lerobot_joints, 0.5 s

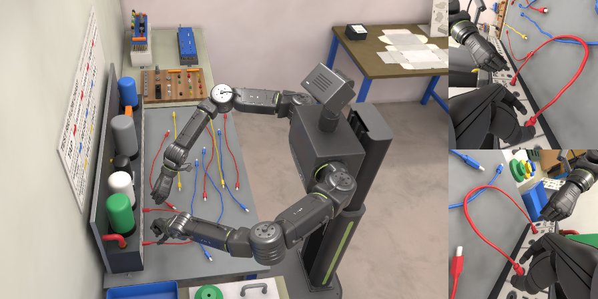R joints 92 22 -113 74 92 -28 -38, 651 -37 100, 47 -14 -87, 14 99 -9, 12, tips 12 22 104, 13 56 105, 5 36 62, -8 34 56, -18 33 50. L joints 92 36 -113 79 102 -26 -57, 653 145 100, 50 14 -85, -14 99 8, 12, tips 12 -22 104, 12 -56 105, 5 -36 62, -9 -34 55, -18 -32 50. Torso joints 712. Base. Camera 571 920 1279, -13 -71 -69, -99 14 4
{"right_j1.pos": 91.7, "right_j2.pos": 22.1, "right_j3.pos": -112.8, "right_j4.pos": 74.1, "right_j5.pos": 91.5, "right_j6.pos": -27.6, "right_j7.pos": -38.1, "right_grip.pos": 14, "right_thumb_x.pos": 12.5, "right_thumb_y.pos": 22.2, "right_thumb_z.pos": 104.4, "right_index_x.pos": 12.9, "right_index_y.pos": 56.4, "right_index_z.pos": 105.3, "right_middle_x.pos": 5.1, "right_middle_y.pos": 36.3, "right_middle_z.pos": 62.1, "right_ring_x.pos": -8.1, "right_ring_y.pos": 34.1, "right_ring_z.pos": 55.7, "right_little_x.pos": -17.7, "right_little_y.pos": 32.7, "right_little_z.pos": 49.9, "left_j1.pos": 92.1, "left_j2.pos": 36.5, "left_j3.pos": -113.3, "left_j4.pos": 78.7, "left_j5.pos": 102.3, "left_j6.pos": -25.9, "left_j7.pos": -57.5, "left_grip.pos": 14, "left_thumb_x.pos": 12.4, "left_thumb_y.pos": -22.2, "left_thumb_z.pos": 104.2, "left_index_x.pos": 12.4, "left_index_y.pos": -56.4, "left_index_z.pos": 105.5, "left_middle_x.pos": 5.4, "left_middle_y.pos": -36.4, "left_middle_z.pos": 62.2, "left_ring_x.pos": -8.5, "left_ring_y.pos": -33.6, "left_ring_z.pos": 55.5, "left_little_x.pos": -17.6, "left_little_y.pos": -32.5, "left_little_z.pos": 49.8, "t1.pos": 711.7, "forward.pos": 0.0, "left.pos": 0.0, "turn_left.pos": 0.0}

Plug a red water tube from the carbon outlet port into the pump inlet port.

{"right_j1.pos": 99.4, "right_j2.pos": 21.8, "right_j3.pos": -122.2, "right_j4.pos": 83.8, "right_j5.pos": 67.0, "right_j6.pos": -35.2, "right_j7.pos": 4.2, "right_grip.pos": 14, "right_thumb_x.pos": 12.0, "right_thumb_y.pos": 21.5, "right_thumb_z.pos": 104.9, "right_index_x.pos": 12.8, "right_index_y.pos": 56.0, "right_index_z.pos": 105.3, "right_middle_x.pos": 5.1, "right_middle_y.pos": 36.7, "right_middle_z.pos": 61.8, "right_ring_x.pos": -8.1, "right_ring_y.pos": 34.2, "right_ring_z.pos": 55.8, "right_little_x.pos": -17.5, "right_little_y.pos": 32.7, "right_little_z.pos": 49.9, "left_j1.pos": 99.1, "left_j2.pos": 33.8, "left_j3.pos": -121.7, "left_j4.pos": 87.9, "left_j5.pos": 63.0, "left_j6.pos": -35.4, "left_j7.pos": 2.7, "left_grip.pos": 14, "left_thumb_x.pos": 11.8, "left_thumb_y.pos": -21.6, "left_thumb_z.pos": 103.9, "left_index_x.pos": 12.3, "left_index_y.pos": -56.0, "left_index_z.pos": 105.4, "left_middle_x.pos": 5.3, "left_middle_y.pos": -36.6, "left_middle_z.pos": 62.0, "left_ring_x.pos": -8.6, "left_ring_y.pos": -33.6, "left_ring_z.pos": 55.9, "left_little_x.pos": -17.3, "left_little_y.pos": -32.5, "left_little_z.pos": 49.8, "t1.pos": 712.4, "forward.pos": -0.2, "left.pos": 0.0, "turn_left.pos": 0.0}
